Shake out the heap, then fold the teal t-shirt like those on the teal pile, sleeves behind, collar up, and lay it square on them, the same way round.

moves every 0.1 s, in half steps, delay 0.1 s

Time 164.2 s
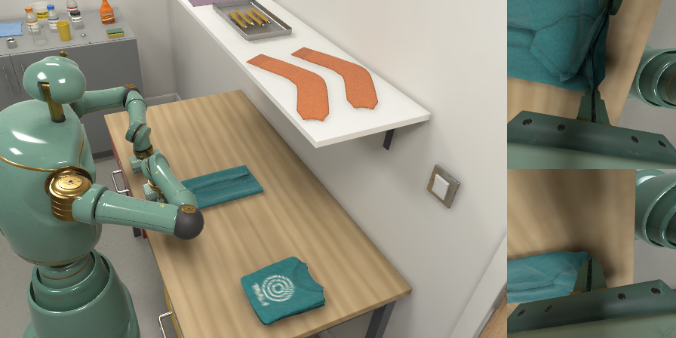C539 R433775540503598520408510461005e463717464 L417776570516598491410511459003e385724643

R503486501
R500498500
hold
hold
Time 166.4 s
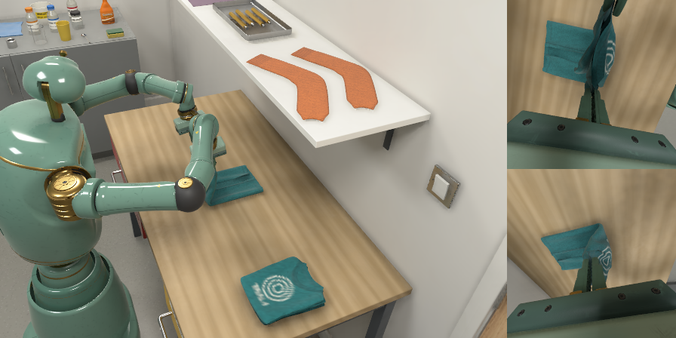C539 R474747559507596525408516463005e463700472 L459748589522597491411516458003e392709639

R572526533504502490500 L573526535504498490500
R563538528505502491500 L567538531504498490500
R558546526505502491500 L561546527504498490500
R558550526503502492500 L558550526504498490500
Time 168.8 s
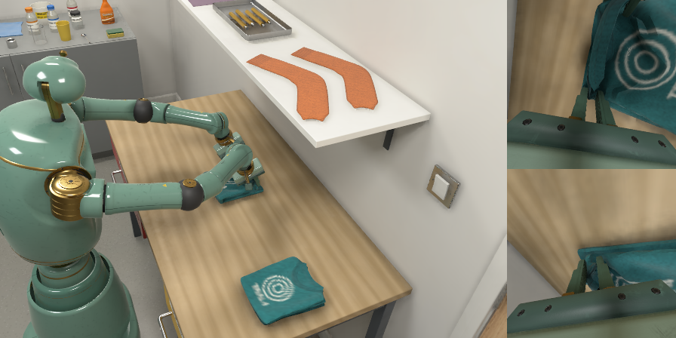C539 R511780575528590533412538470020e460720494 L496781606542591501418538457014e402728620

R512490504499500498524 L511490506500500500530
R512490504 L511490506
R515490505 L513490505
R513482505503500497500 L514482507501498497500
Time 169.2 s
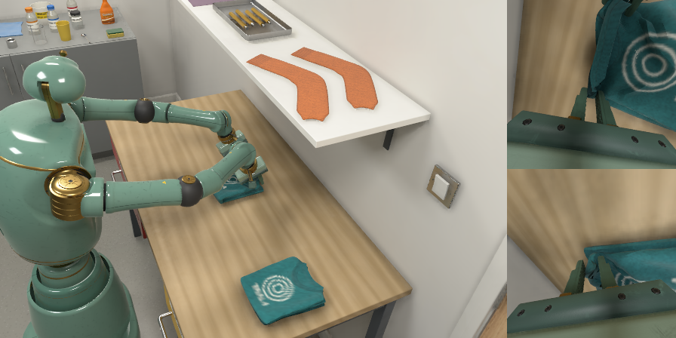C539 R514778576528590533412538470041e459719497 L499779608542591501418538457032e404726618

R515474505504500494500 L514474507502498495500
R517468504503502492500 L514468507503498492500
R513468505502502495500 L511468506503500492500
R498466496 L497466503501500497500
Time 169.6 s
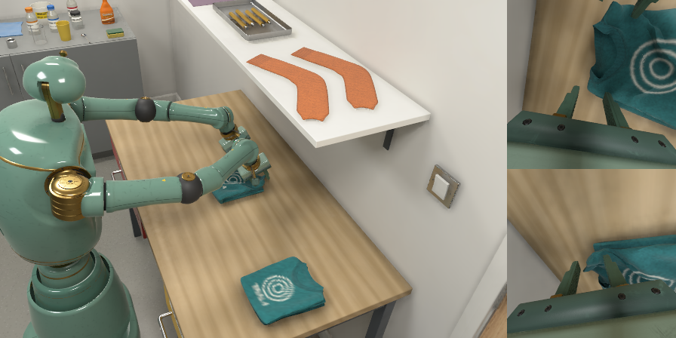C539 R518773577531589534414541471044e459718499 L502774609545589502420541456044e406724616

R483462490499500503500 L483460500499500503500
R476460484498498505500 L475456497498502505500
R474462485496498506500 L472458496499502507500
R474462485496498506500 L472460496499502507500
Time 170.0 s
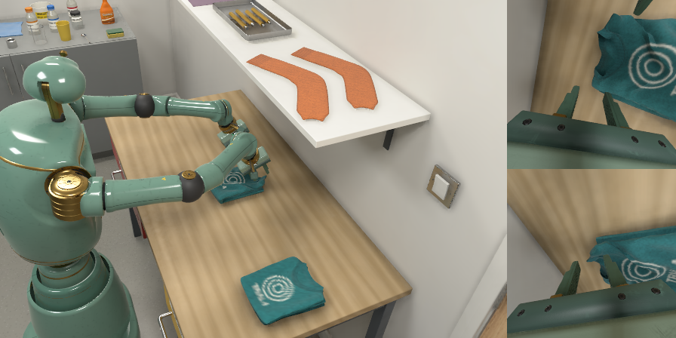C539 R516766575530589534413541471044e460713495 L500767610545590502420541457044e404722620

R471462482497498508504 L470460495497502508504
R453468474495498513500 L450466488495502513500
R434476464490496517504 L427476480492502518504
R427482463490496519500 L419480477493504520500
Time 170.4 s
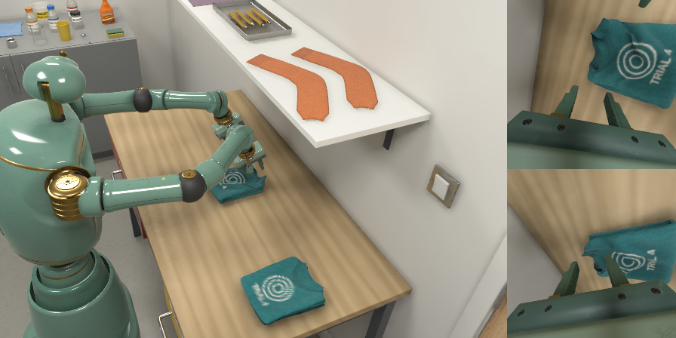C539 R509759572525591532411535469048e462708489 L493759608539592500417535457048e402719625

R431484463490496519504 L424484477493504520504
R440486468492496516500 L436486481492504518500
R446486472491496515504 L443488482493502516504
R453488476492498512500 L448488484495502515500
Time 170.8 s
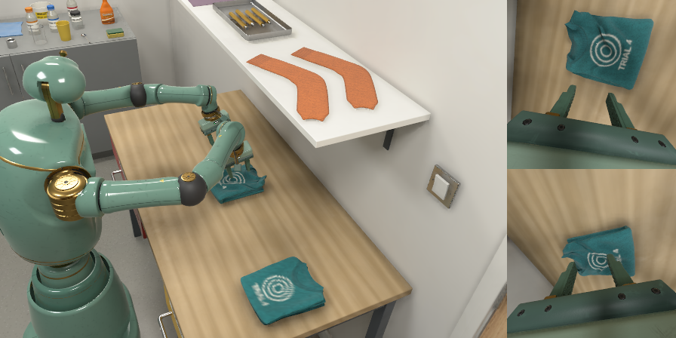C539 R495755565513596527409522465056e463704481 L478755604527596494412522457056e397717633

R461490479494498511500 L456490488496502512500
R478494488 L475494491497502508500
hold
L497500499
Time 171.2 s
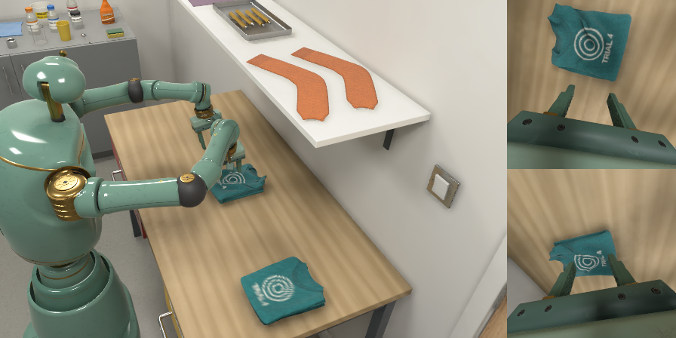C539 R488753561506597523408514463060e463702478 L469754602520598492411515458060e394715636

hold
R496500500 L497500499
R489510500 L494510490
R484522498501498497500 L488522481501502497497
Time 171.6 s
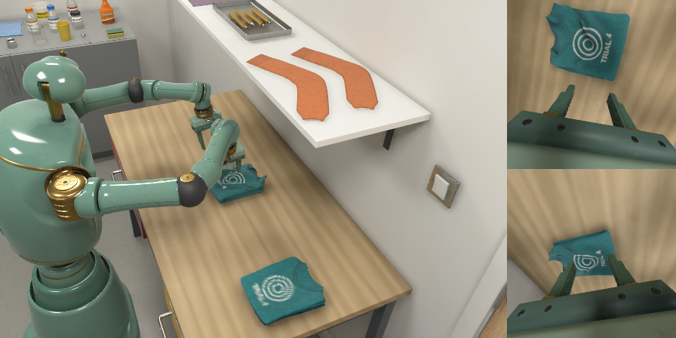C539 R487753561505597523408514463060e463702478 L469754602519598491410514458060e394715636

R478530498 L481530473
R475534497501498497497e502528488 L477534470503502497500
R473538498503498497500 L478538468503502497500
R473540498502498495500 L478540468501502497500
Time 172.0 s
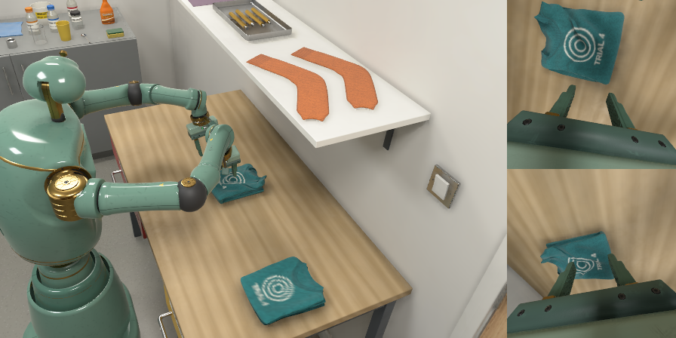C539 R483759561507597524409516462060e464706476 L466759597521597492410516459057e393719637

R475534497500498496500 L480532472500500496500
R480526498501498497500 L483526479
R488514498 L490514487
L495506493500502500500
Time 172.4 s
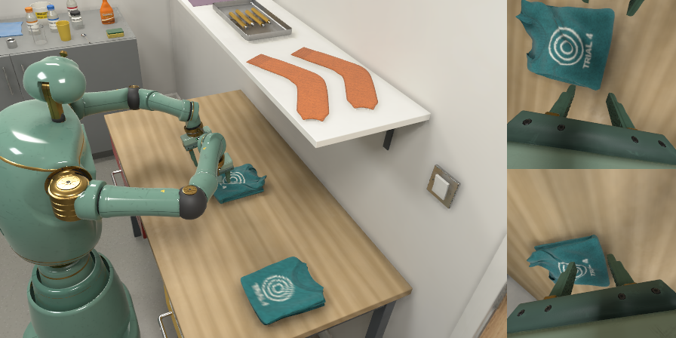C539 R479767560509596525410519460057e464710474 L462767591524597493411519460057e391724637

hold
R498498501
R498502501500500500495 L500502500500500500494
R501516502501500497500 L504518498501500497500
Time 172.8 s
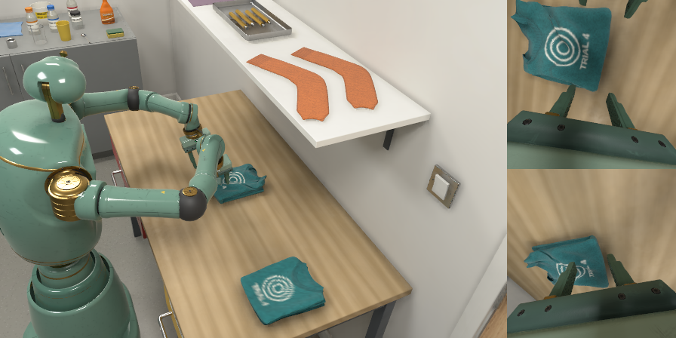C539 R478767560509596525410519460057e464711474 L461768591524597493410519460057e391725637

R506534504502500495492 L507536497503500497496
R507542506 L509546496503500497500
R504544505501500497500 L509546496502500495500
R502538504501500497500 L504540498
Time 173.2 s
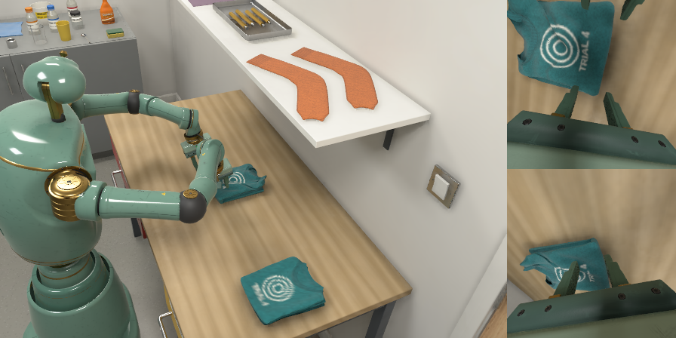C539 R479773561511596526411521461047e463714475 L463774590525597494410521461047e391729636

R500534500 L499532498
R500526500 L499526498
R497524499 L500522500
R498518501 L498520501
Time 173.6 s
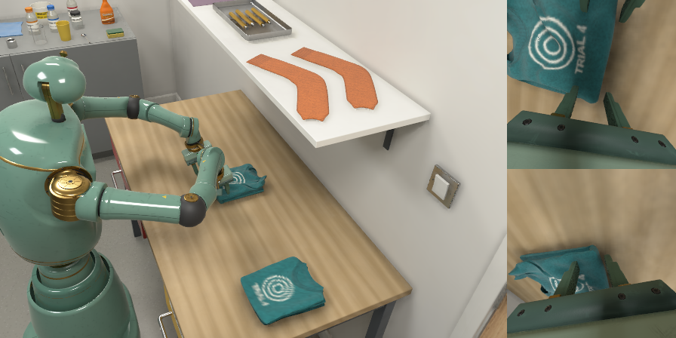C539 R480781561512596526411522461047e463719476 L464782590527596495411523461047e390733635

R500514500 L498516501
R499508498
L499506498
hold
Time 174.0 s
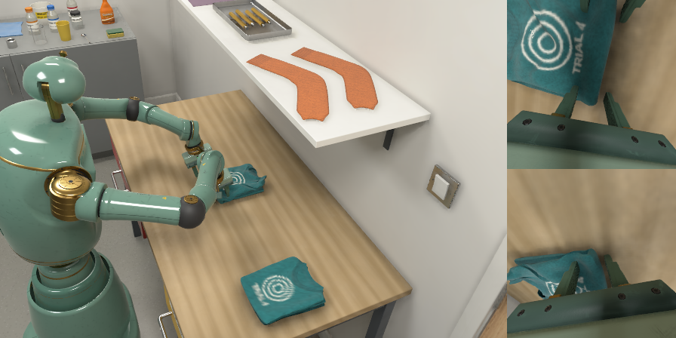C539 R480784562512596526411522461047e463720476 L464784590527596495411523461047e389735634

hold
R500504500501500497496 L502504499501500497495
R502504499504500494491 L503504501502500495490
R503504501503500492500 L504504500503500492500
R505504502503500492495 L505502502503500492496
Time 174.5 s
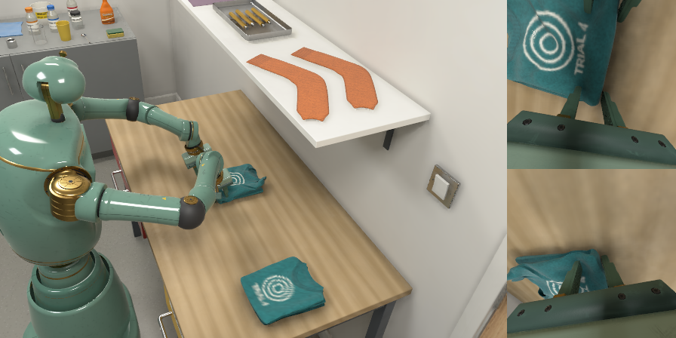C539 R480784562514595527411525461038e463720475 L464784590528596495411524461037e389735634

R505504502503500492500 L505504502503500492500
R505504502503500492495 L506504504504498490494
R508504503505500491500 L507504501504498490500
R507502501505500491500 L507502501503500492500
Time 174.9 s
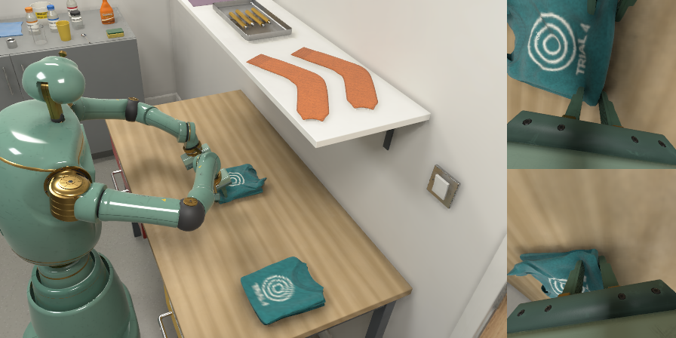C539 R480784562519594529413530462028e462721474 L464784590534594498413530462028e388736635

R507504501
R505504502 L505504502
hold
hold
R505504502501500493492 L505504502501500493492
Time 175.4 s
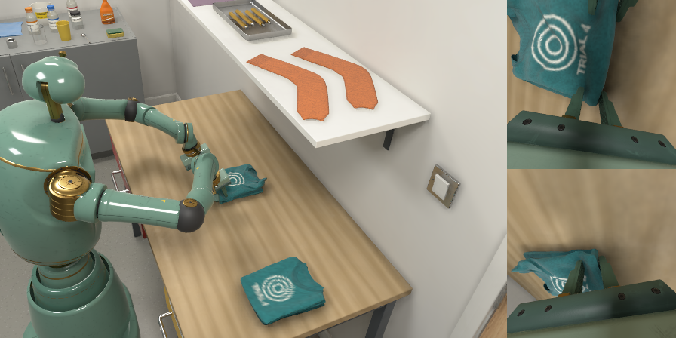C539 R480783562522592531414533462029e462721473 L464784590536593499414533462028e388737635

R508504503504500490490 L506504504504500490490
R508506503505500487490 L505504502505500487493
R505502502506500489491 L504502500505500487491
R505504502506500489500 L503502501504500490500
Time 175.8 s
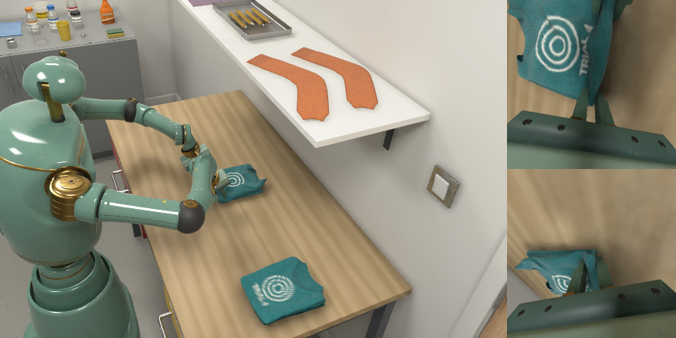C539 R481784562527591533416539463019e462721472 L465785591542591501416539463013e386738636

R505504502506500489494 L503502503504500490495
R503502501506500489494 L503502503506500489495
R500504500504500490500 L503504501504500490500e493502503
hold
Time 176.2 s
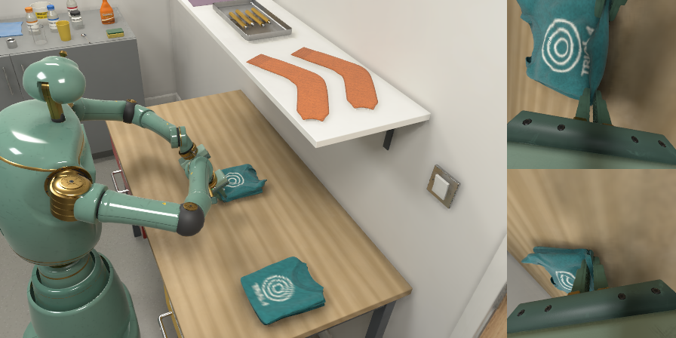C539 R482783563535586537419547465008e462723471 L466784591549587504419547465007e385739636

L500502500501498497500
hold
L500504500
hold
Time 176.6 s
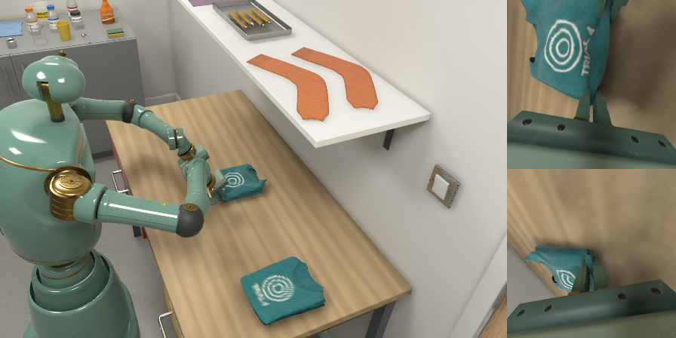C539 R482784563537585538421550465008e462723471 L466784591552585506421550465007e384739637

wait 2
R504490498499500498500 L503490501500500500500
R506476500501500497500 L506474504501500497500
R510462503502500495500 L507460506503500497500
R508450503502500495500 L508448503502500495500
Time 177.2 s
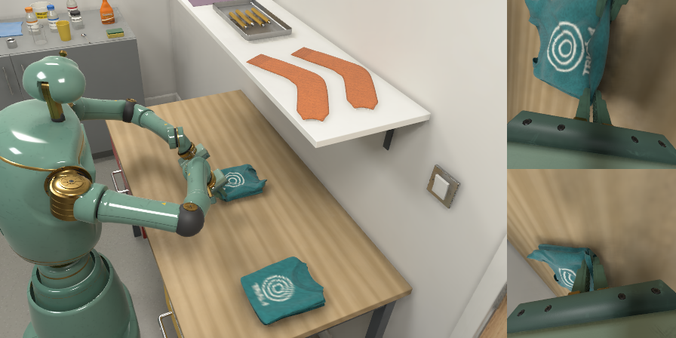C539 R483781563538584538421551465008e462722470 L467782591553585506422551465007e384738637

R510438503501500493500 L509438505503500492500
R510438504503500492500 L509438505503500492500
R508458503 L506458504
hold
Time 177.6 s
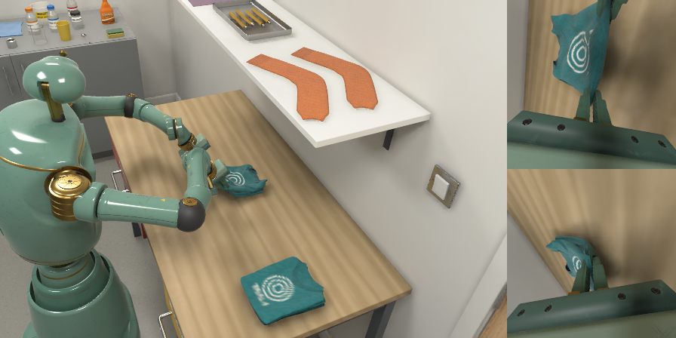C539 R485770564542582539424555466008e463716469 L469771592557582507424555466007e386733638

hold
hold
hold
hold
hold
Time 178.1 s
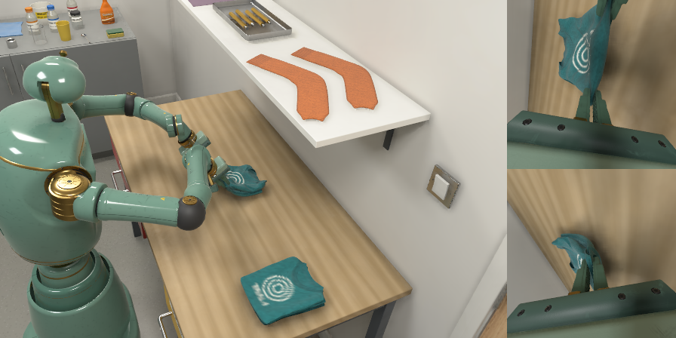C539 R485768564542581540424556466008e463715469 L469769592557582508424556466007e386732638

R510472503502500495500 L508472503502500495500
R518444508504500490500 L516444508504500490500
R521428509505500487500 L522428511506500489500
R521430509505500487500 L520430511506500489500
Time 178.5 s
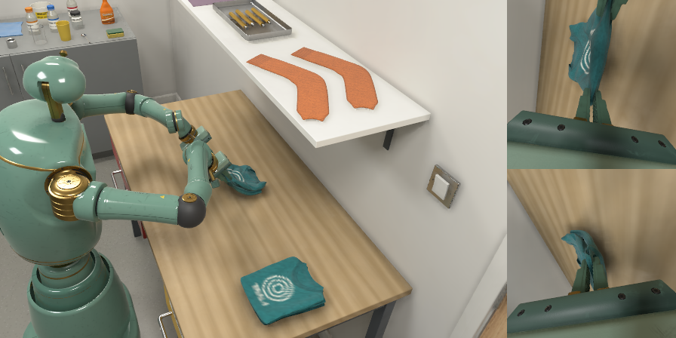C539 R488761565546579541427560467008e463713469 L471762593561579509427560467007e387730639

R523432510505500487500 L522432511505500487500
R521432509505500487500 L519432510505500487500
R510430504505500487500 L510430504505500487500
R502428499505500487500 L500428500505500487500
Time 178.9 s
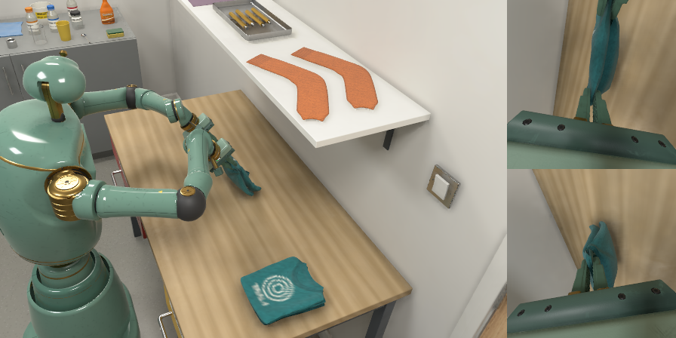C539 R492747567552573544432567470008e464706469 L476748596567573512432567470007e389724639

R497432499506500489500 L495432498506500489500
R497438499506500489500 L496436500506500489500
R497444499504502490500 L497444499506500489500
R497448499504502490500 L497448499504500490500
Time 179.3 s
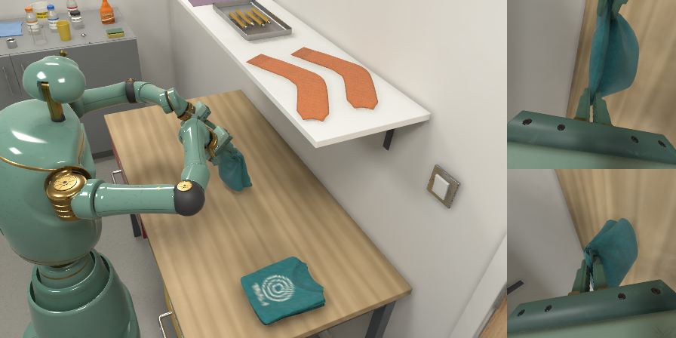C539 R492733566558567547438573473008e463700468 L475734595573567515438573473007e390718640

R496452500503500490500 L497450499503498492500
R497456499503500492500 L497456499503498492500
R499462498504500494500 L497462497503500492500
R499468498502500495500 L497470499
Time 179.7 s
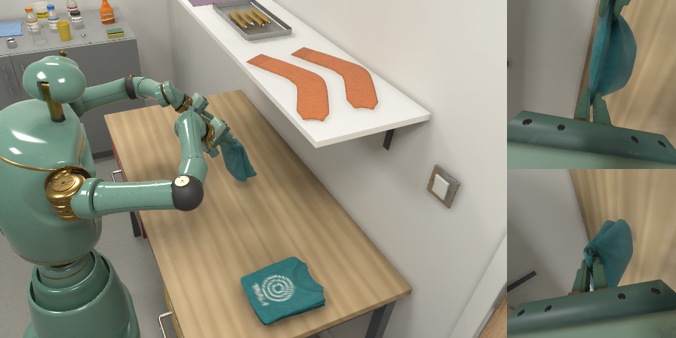C539 R491724566562562548442577475008e463695467 L475724595576562517442578474007e391714640

R497482499500500496500 L497482499501500497500
R497492499 L498492501
hold
hold
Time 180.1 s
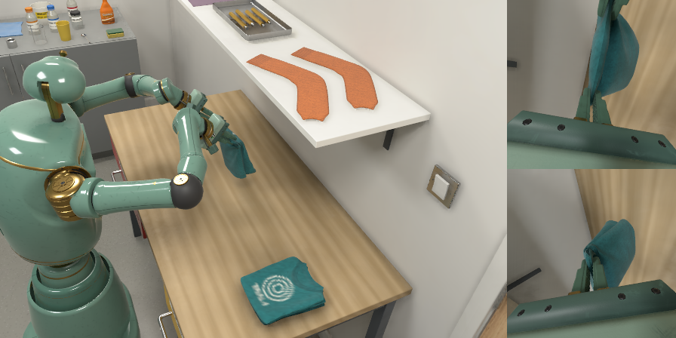C539 R491721566563561548444579475008e462693467 L475721595577561517444579475007e391712640

hold
hold
hold
R501498497
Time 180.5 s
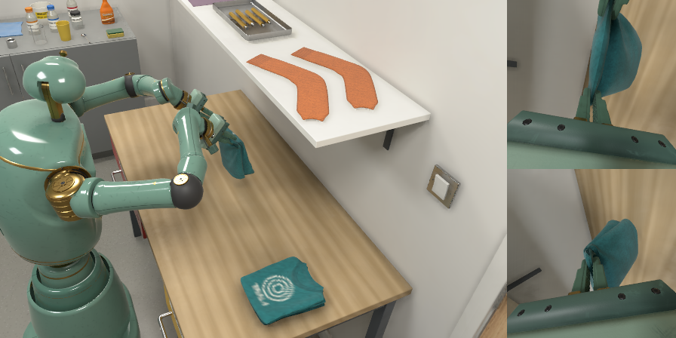C539 R491721566563561548444579475008e462693467 L475721595577561517444579475007e391712640

hold
L499498498
hold
hold
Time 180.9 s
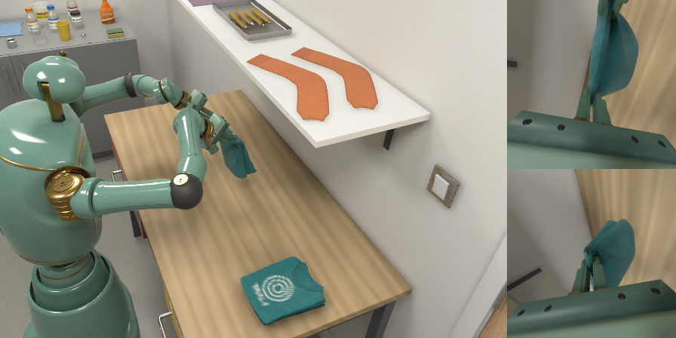C539 R491721566563561548444579475008e462693467 L475721595577561517444579475007e391712640

hold
hold
B500498499
B500494499
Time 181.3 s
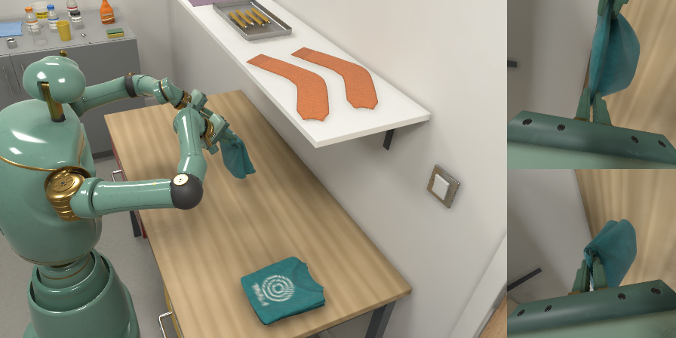C539 R491721566563561548444579475008e462693467 L475721595577561517444579475007e391712640

B500487500
L499498498502500499500 B500479500
B500471500
B499465500
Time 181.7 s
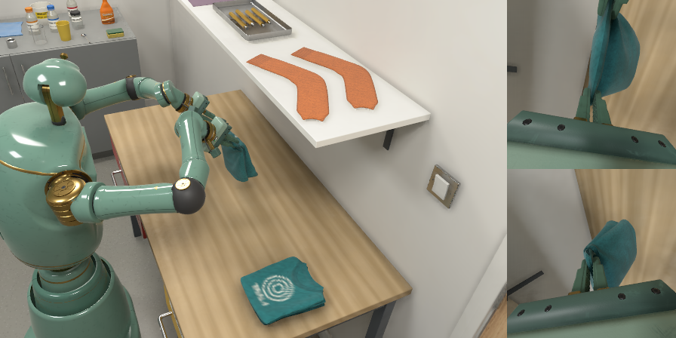C539 R494721560563561548444579475008e464693462 L477721589578561517444579475007e393712635

B499459501
B499453500
B500448500
B500443500
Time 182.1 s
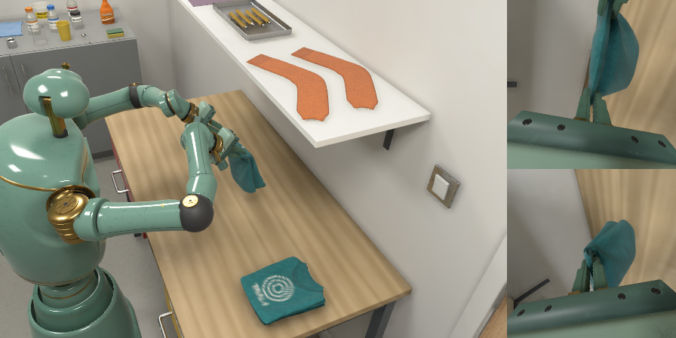C539 R501720544563561548444579475008e471693447 L484721573578561517444579475007e399712620

R499500498 L499500498 B499440500
B499436500
B499434500
B499433501
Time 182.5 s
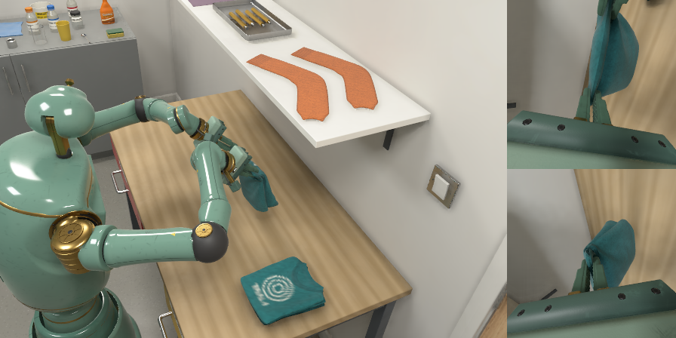C539 R511721520563561548444579475008e481693424 L494721549578561517444579475007e409712597

B499431501
B499431500
B499433500
B499434500
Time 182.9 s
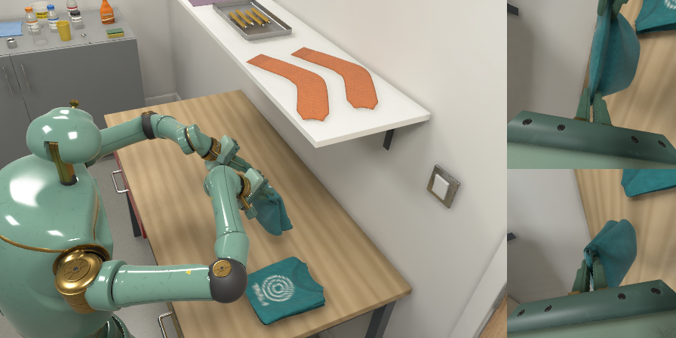C539 R522721494563561548444579475008e492693398 L505721523578561517444579475007e420712571

B499437500
B500440500
B500445500
B499448500
